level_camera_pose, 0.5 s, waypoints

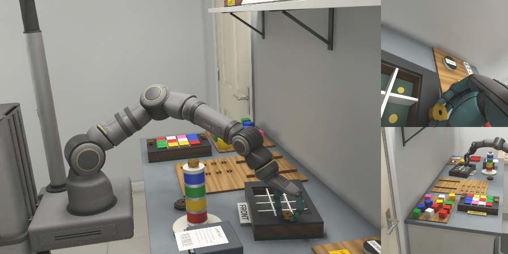R 217 517 908, 0 100 1, 82 1 -58, 20, tips 12 20 104, 18 54 105, 3 52 105. Base. Camera 1493, -2 28 96, 100 7 0
R554629477500600501582501442020t500500500i500500500m500500500 B500500500

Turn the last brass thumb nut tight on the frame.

R554629477500600500514500401005t503514496i499491497m500496498
